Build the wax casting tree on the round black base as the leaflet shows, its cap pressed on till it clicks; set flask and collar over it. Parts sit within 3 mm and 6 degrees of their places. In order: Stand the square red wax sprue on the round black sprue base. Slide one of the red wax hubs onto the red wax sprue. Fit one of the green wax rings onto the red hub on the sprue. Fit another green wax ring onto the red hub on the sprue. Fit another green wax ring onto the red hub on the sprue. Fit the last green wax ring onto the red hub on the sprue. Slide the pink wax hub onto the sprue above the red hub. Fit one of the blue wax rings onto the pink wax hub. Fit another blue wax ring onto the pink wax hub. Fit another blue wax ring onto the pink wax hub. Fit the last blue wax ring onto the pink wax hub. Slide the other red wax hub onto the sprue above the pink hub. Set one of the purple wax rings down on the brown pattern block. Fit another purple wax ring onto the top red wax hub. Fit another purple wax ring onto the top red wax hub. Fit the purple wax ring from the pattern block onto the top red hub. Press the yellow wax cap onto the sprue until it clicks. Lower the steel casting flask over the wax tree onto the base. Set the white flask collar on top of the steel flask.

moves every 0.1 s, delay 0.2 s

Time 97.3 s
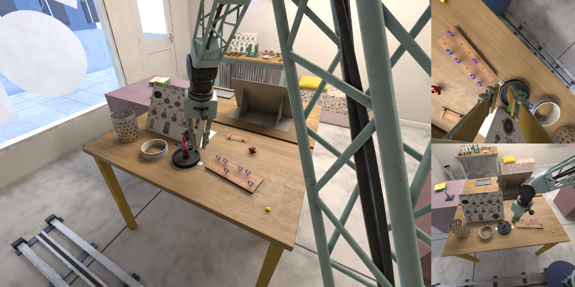C537 R485629417491599509401492494027e521471321

R568512493475525503500
R569512492475525503500
R570513493477524503500
R564512493480520503500
R553512492484515502500
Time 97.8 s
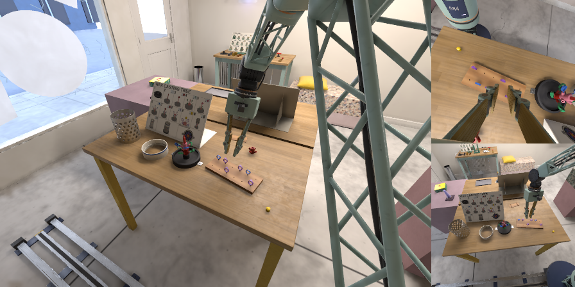C537 R522634413479594475410492542027e543481339

R535516491489509501500
R519519490494505500500
R505518492497502499500
R500513495
R498508496
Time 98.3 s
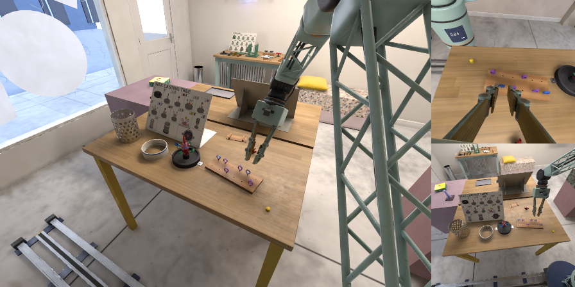C537 R542642409468587461421498562027e562491352

R498505497
R499503499500500499500
hold
hold
hold
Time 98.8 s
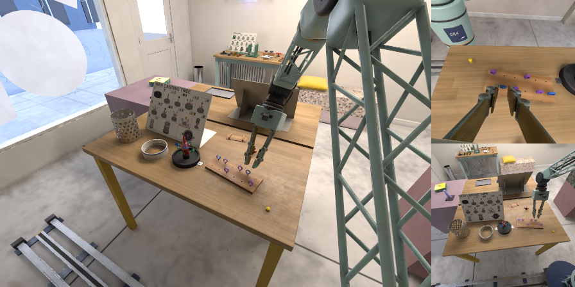C537 R541645407469587461421500562027e561493353

hold
R498506497
R495512494
R494515493
R495513494
R496510495
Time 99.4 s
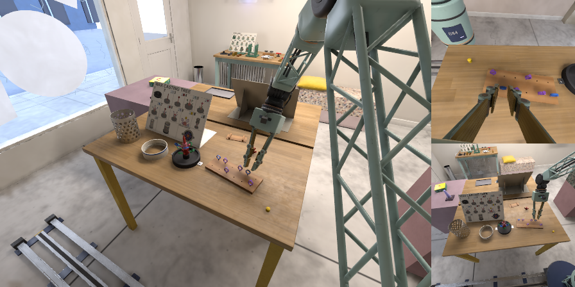C537 R540649406469587461421500562027e560494354

R497507497
R499503499
hold
hold
R500500500500500500473
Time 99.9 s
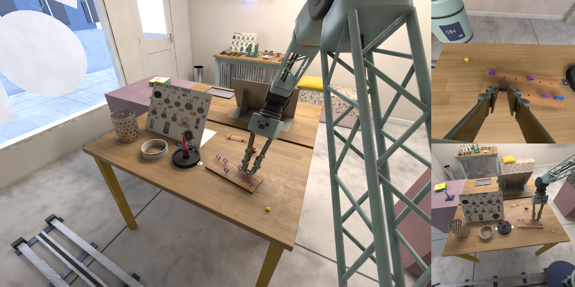C537 R538653404469587461421500562027e559495355

hold
hold
hold
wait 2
R500493500
R500485500
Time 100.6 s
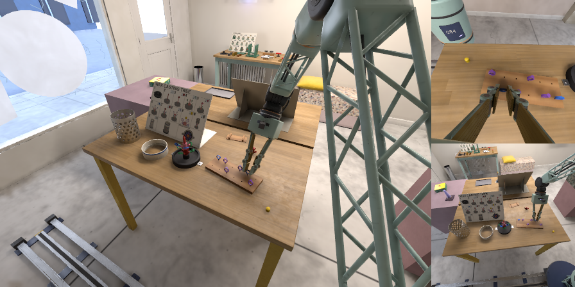C537 R538653404469587461421500562021e560495355

R499477500500501500500
R497474501500503499500
R488473506499509496500
R476476513498516493500
R464483520497522490500
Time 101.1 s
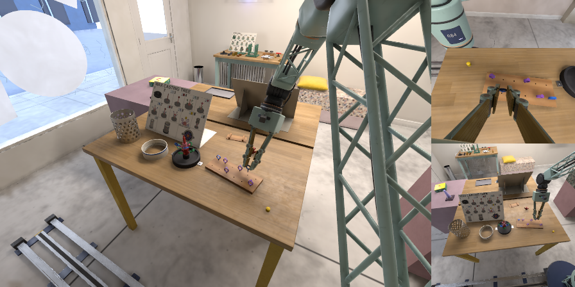C537 R538644404469587462423500563021e559490350

R458489524497526488500
R456493525498529488500
R458493523499530488500
R461493522500529488500
R464493522500529488500
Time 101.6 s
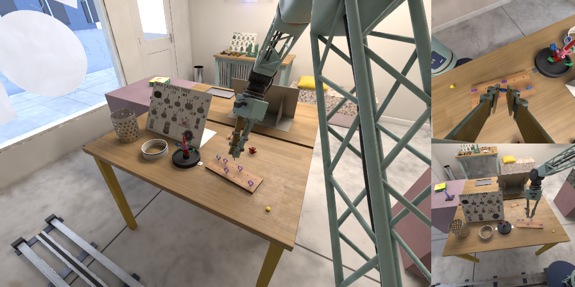C537 R519635415473591469457517588021e547487347

R465494521499528489500
R466494521499528489500
R467495521499528488500
R467495521499528488500
R466496522499528488500
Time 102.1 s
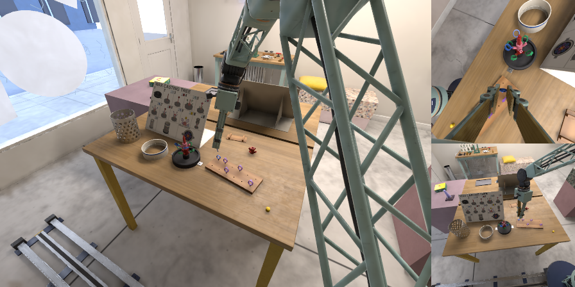C537 R499632426482596478513524596021e533488346

R466495522499528488500
R466495523499528487500
R464494525499529487500
R461495526499529487500
R460495527498528487500
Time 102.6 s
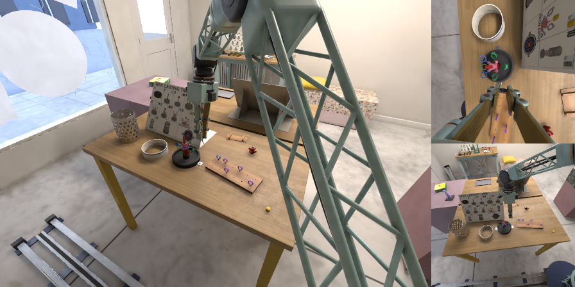C537 R481628438495598481565517574021e517497351

R462496525498525489500
R466499520499520492500
R476504509500513495500
R488511498500507497500
R498514492
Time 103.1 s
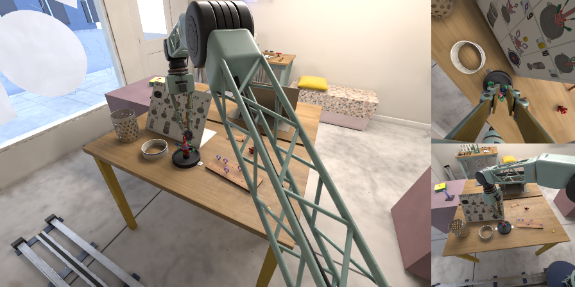C537 R461625451507597477594501534021e500519363

R502511491
R502506493500500501500
R501503496
R501502498
hold
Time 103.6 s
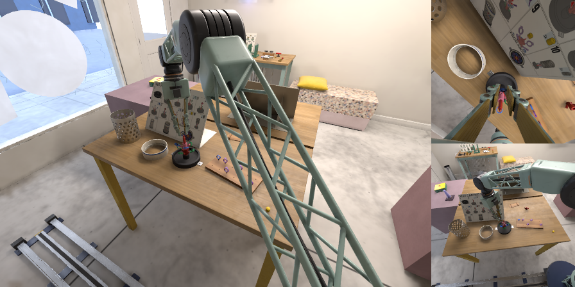C537 R458631448508597477596499528021e498520363

hold
hold
hold
R499502498
R499504497
R500504497
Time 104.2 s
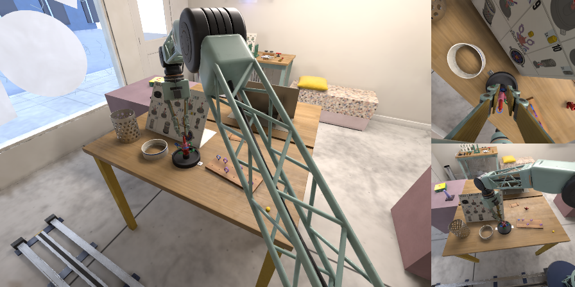C537 R459631448508597477596499528021e498520363

R501503498
R501502497
R500503497
R500502498
R500502498
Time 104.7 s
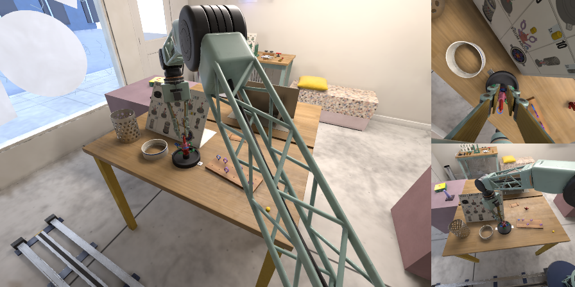C537 R459633446508597477596499528021e498518362

hold
hold
hold
R501502498
R502504497
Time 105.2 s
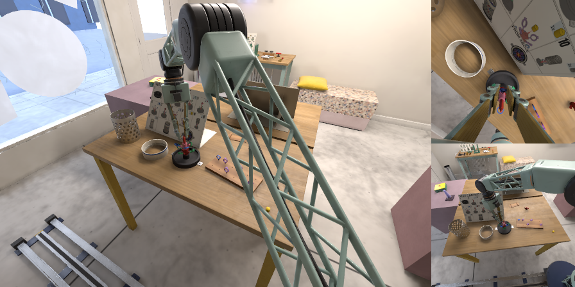C537 R459634445508597477596499528021e498518362

R501504497
R501502498500500500510
R500501499500500500506
hold
hold
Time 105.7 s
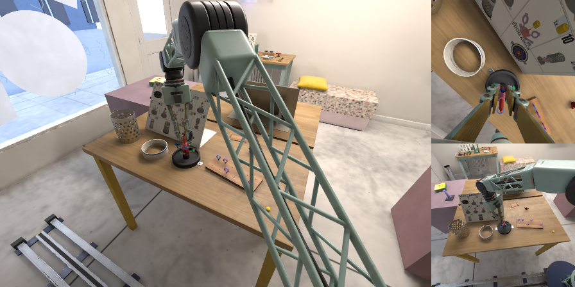C537 R459635444508597477596499528021e498517361

hold
hold
R500498500
R499492504
R498485508
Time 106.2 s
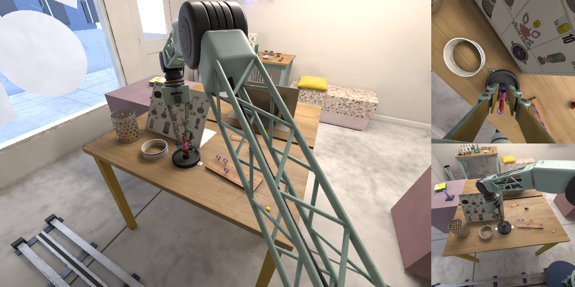C537 R459635444508597477596499528027e498517361

R502482511502503500500
R509483511504506499500
R523490508507510499500
R534500505511515498500
R540505498514519498500
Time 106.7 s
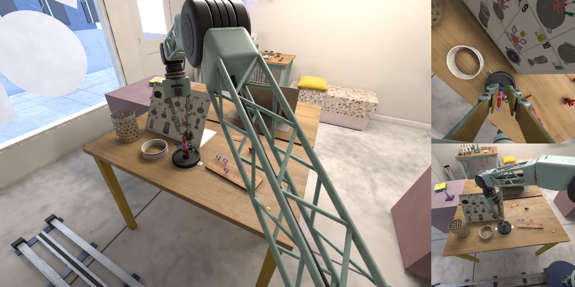C537 R461628449508598480597497522027e499516361

R539507492516520498500
R537507483517521497500
R533507475517522496500
R528507470516522496500
R525507468516521496500
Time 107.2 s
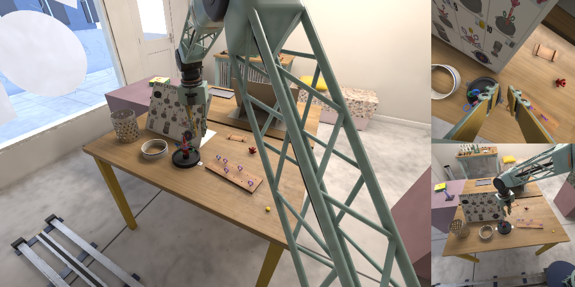C537 R482632445508600503598492484027e511495347

R523507468514519496500
R520507468512518497500
R519510472510516497500
R518513477508513497500
R515516486505509498500
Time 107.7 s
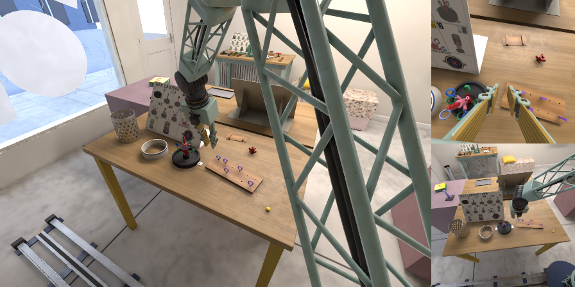C537 R494636429517595525586498448027e515477328

R510517494503505498500
R506514499501503498500
R503511501
R502507502
R501506502
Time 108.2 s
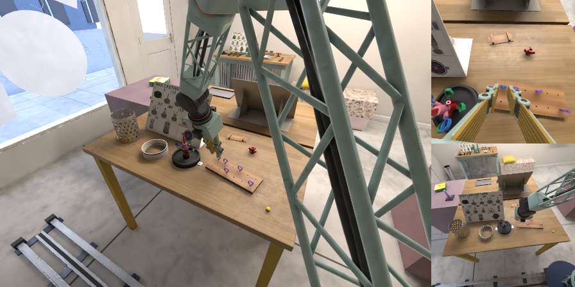C537 R500643424523593530579500438027e513477326

R501503501
hold
hold
hold
hold
R501506502
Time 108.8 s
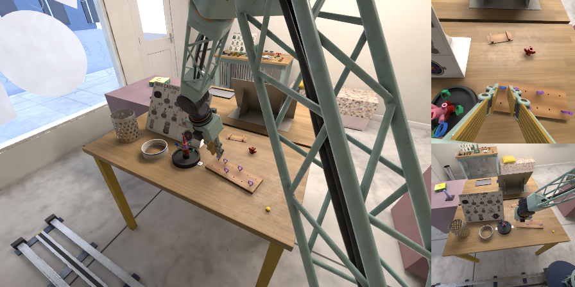C537 R501645424523593530579500438027e513478328

R503512504
R503515505
R503512503
R503509502
R502507502
hold
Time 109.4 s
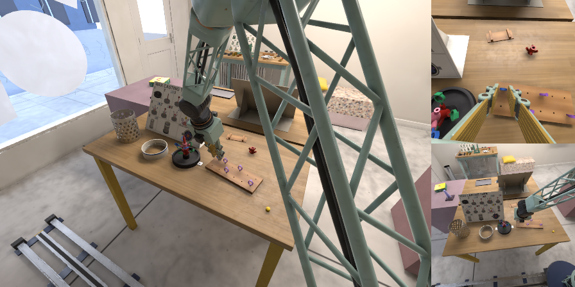C537 R502651426524593529579500438027e512481332

hold
hold
R500500500500500501473
hold
R501500500500500500500
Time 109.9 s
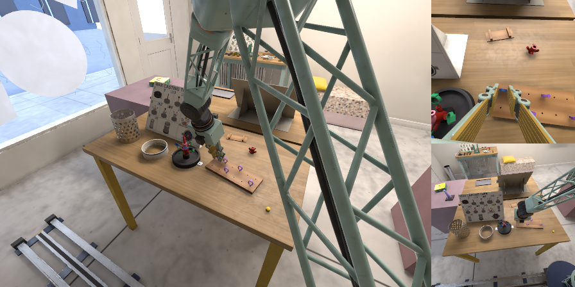C537 R502652427523593530579500438027e512482333

hold
hold
hold
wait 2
R500493500
R500486500
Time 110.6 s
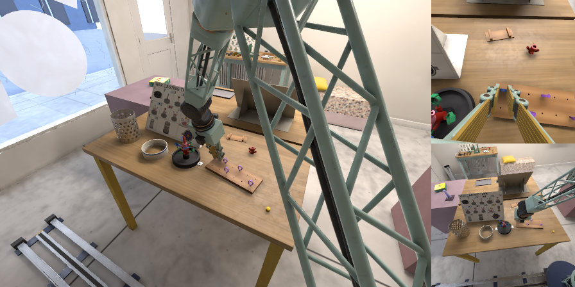C537 R503653427523593530579500438021e512482333

R500479500
R499477501499501501500
R498475504496505504500
R494474507493509509500
R489479510490511513500
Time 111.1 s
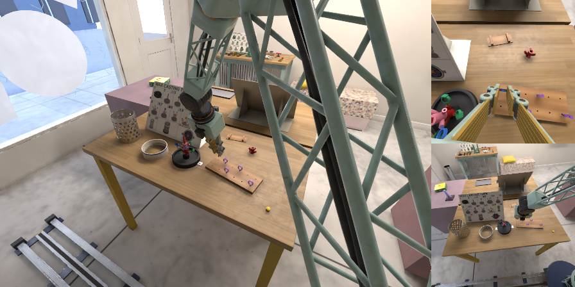C537 R502643427522593529578501437021e514478329

R485483512489513516500
R482486515488515518500
R480486516486516520500
R479486516486517522500
R478487516486518524500
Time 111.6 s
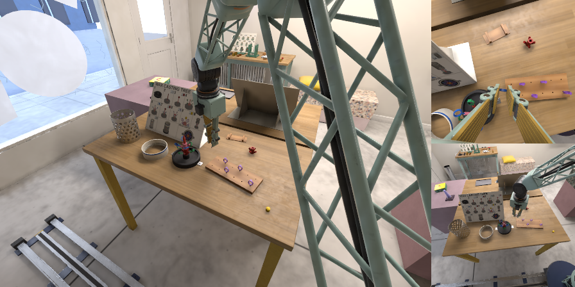C537 R495632433503600508559504420021e521479333

R477489514487517523500
R476494511488515520500
R477501506492511515500
R480508502496506509500
R484511498
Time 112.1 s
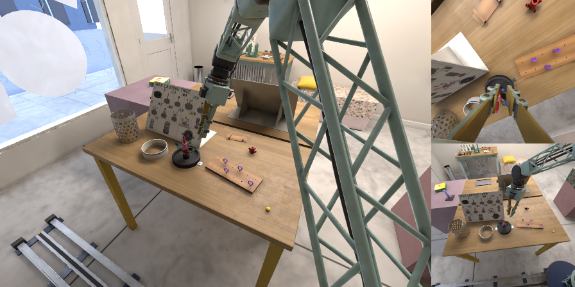C537 R483627439469594489532499405021e530489347

R489511497500501502500
R494507498
R496504499
R497502499
hold
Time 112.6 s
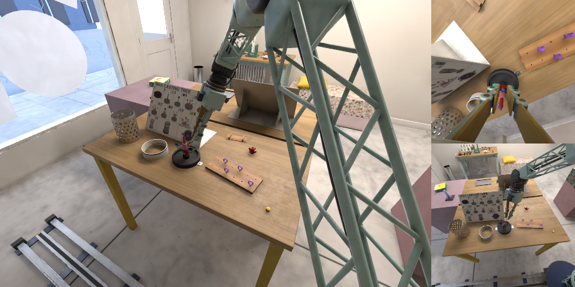C537 R477631439463592488529499404021e529492350

hold
hold
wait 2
R499502500
R497504499
R496504499
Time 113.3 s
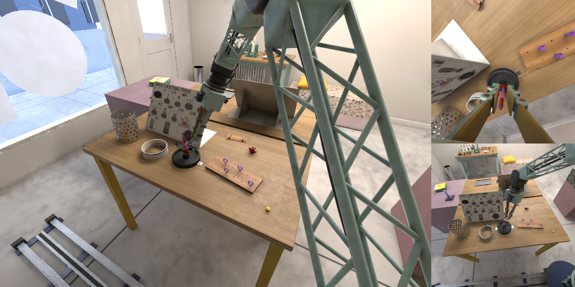C537 R476631439463592488529499404021e529492350

R497503499
R498502499
R498502499
R498502499
R498503499
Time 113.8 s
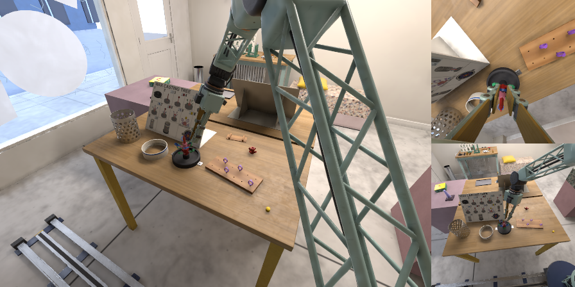C537 R475633438463592488529499404021e528493350

R498502499
hold
hold
hold
R498502500
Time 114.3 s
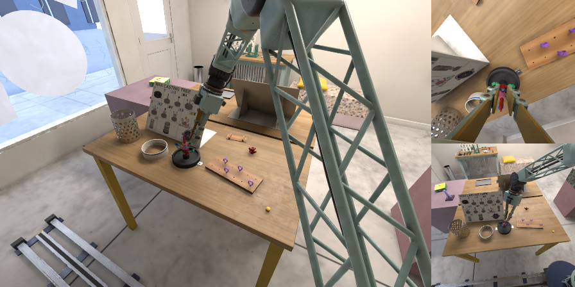C537 R474634438463592488529499404021e527493350

R497503499
R497504499
R498503499500500500510
R498502500500500500506
R499500500
hold
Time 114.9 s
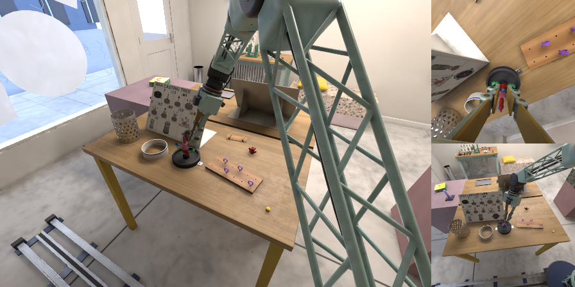C537 R473635438463592488529499404022e527493351

R501499500
R505493501
R511485503
R522480505500501498500
R533482506500503497509
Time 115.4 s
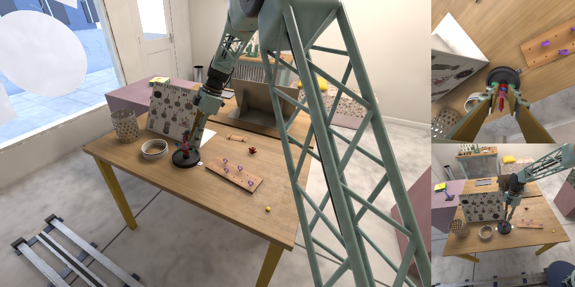C537 R474634438463592488529499404027e527493350

R546492507500505495500
R556503507501506492500
R562508508501507490500
R565507507501508488500
R567508507501509487500
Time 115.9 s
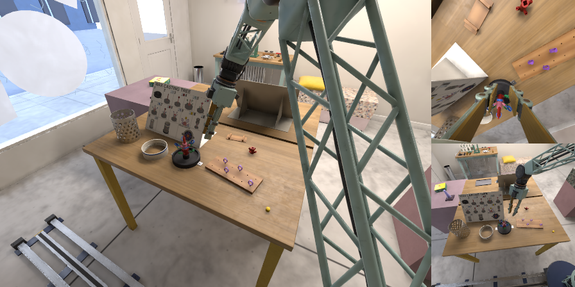C537 R494629441469595492522499402036e536489347

R566509507502510486500
R566509508502509486500
R563509508502508487500
R555511507502507489500
R544514505501505490500
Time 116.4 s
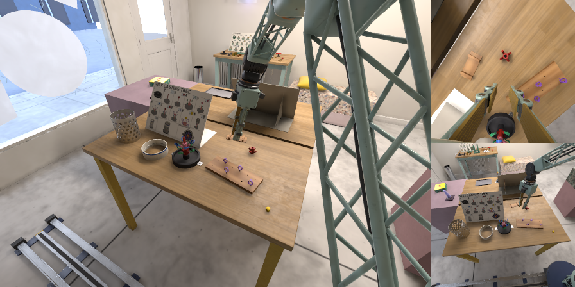C537 R529633445486599497505498400036e546487347

R529518503501503492500
R515522502
R505519501
R501514501
R500508499
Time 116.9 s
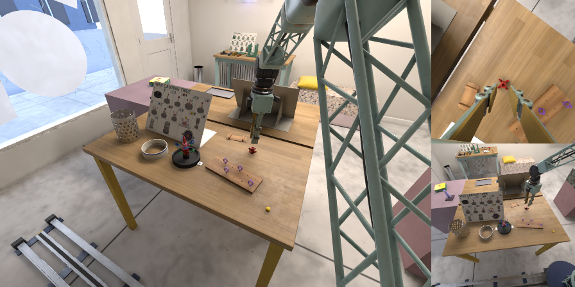C537 R549641447498600500497499400036e552490350

R500505500
R500503500500501499500
hold
hold
hold
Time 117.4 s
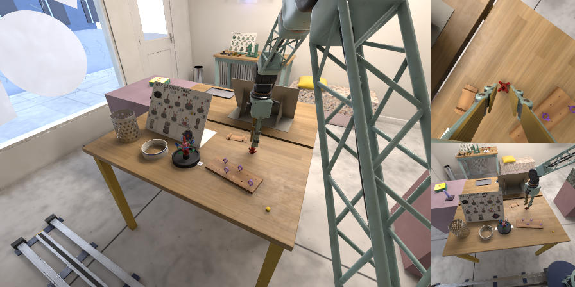C537 R550645447500600500496500400036e551492352

hold
R499507499
R498513498500499500500
R498516499
R499512500
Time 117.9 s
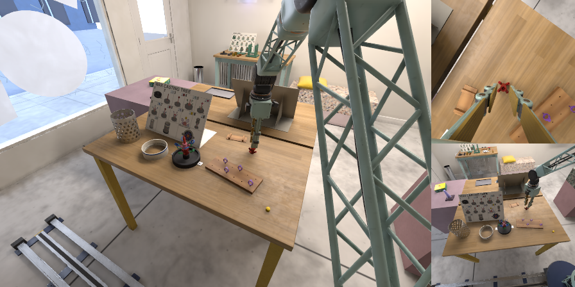C537 R549647447500600500496500400036e551492352

R500509500
R500507500
hold
hold
R500500499501500500464
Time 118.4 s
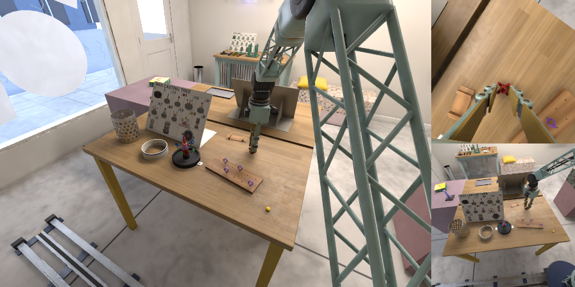C537 R549653447500600500497500400036e551494355

hold
R500500500500500500500
hold
hold
hold
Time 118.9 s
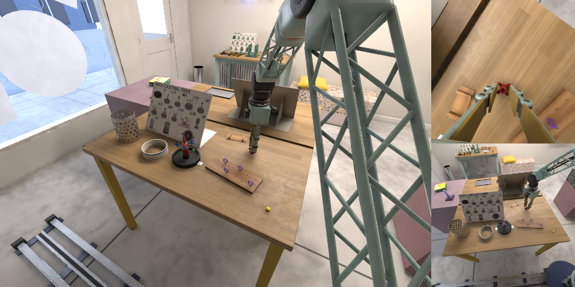C537 R549653447500600500497500400036e551494355

hold
hold
hold
hold
hold
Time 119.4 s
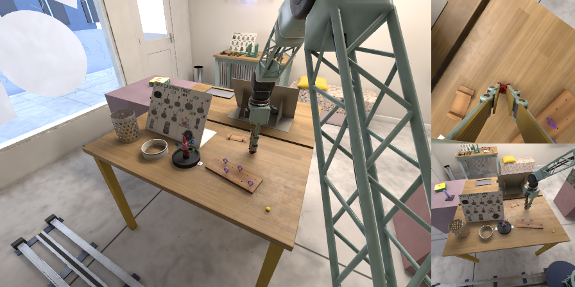C537 R549653447500600500497500400020e551494355

hold
R500491500
R499481499
R492469497500499500500
R482464496500497500500
R469466493499495500500
R457474491499495500500
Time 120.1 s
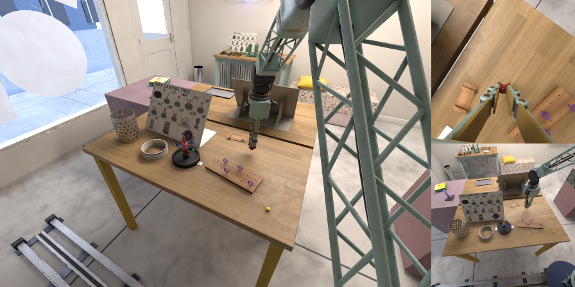C537 R547643446500600501498501400020e550491351

R447478489499494500500
R441476487499492500500
R440475487499491501500
R440476487499491501500
R440476486499492501500
